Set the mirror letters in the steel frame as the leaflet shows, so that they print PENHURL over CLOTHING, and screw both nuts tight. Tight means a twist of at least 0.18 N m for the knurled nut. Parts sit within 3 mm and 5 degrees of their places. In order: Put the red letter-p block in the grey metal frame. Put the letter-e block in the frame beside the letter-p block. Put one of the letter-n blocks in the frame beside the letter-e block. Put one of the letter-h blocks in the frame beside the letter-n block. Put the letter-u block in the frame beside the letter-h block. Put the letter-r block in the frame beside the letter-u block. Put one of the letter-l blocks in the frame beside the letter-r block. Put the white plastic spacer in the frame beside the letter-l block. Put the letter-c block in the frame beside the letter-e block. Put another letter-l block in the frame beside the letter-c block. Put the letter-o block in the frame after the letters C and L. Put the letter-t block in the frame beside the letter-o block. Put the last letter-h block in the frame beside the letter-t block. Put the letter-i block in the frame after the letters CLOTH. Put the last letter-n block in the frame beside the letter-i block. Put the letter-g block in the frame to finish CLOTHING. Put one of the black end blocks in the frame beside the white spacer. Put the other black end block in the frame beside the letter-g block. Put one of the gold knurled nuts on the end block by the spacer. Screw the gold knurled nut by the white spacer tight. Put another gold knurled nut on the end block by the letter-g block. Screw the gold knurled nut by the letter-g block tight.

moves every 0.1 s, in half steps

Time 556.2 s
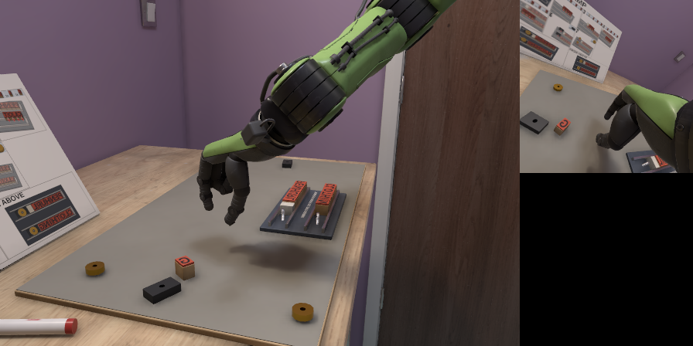C517 R484561395486598511431483570018t515524624i515570625m507543574r490540566e554494426

R457492449501522481500
R471492452501518479500
R483502461497512482500
R494516477496506486500
R500524492496502493500
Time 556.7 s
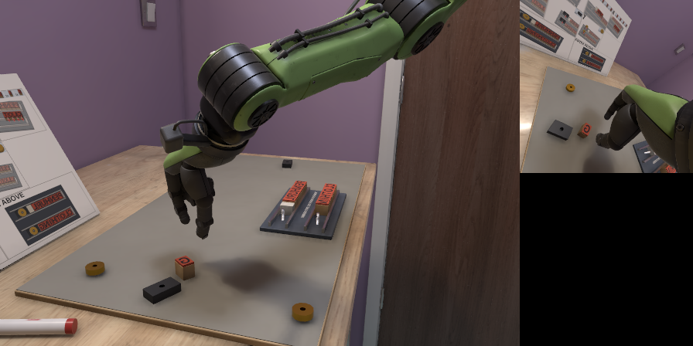C517 R478562384504599511439494579018t515524624i515570625m507543574r490540566e548495403

R499520498
R502512501498500501500
hold
hold
R499500498
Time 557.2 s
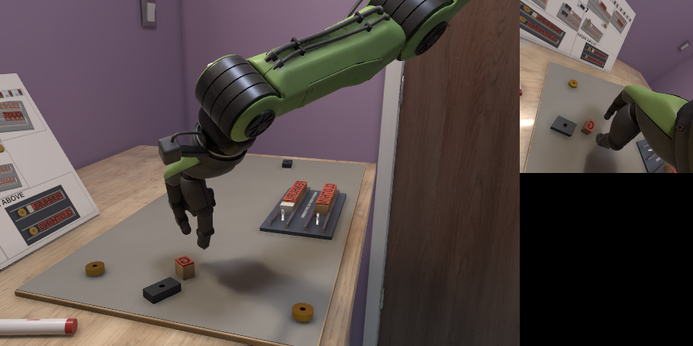C517 R478565383505599509440496580018t515524624i515570625m507543574r490540566e548495401

hold
R500500500
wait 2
R491512498498500499500
R483524498495500497500
R481530499493500498500
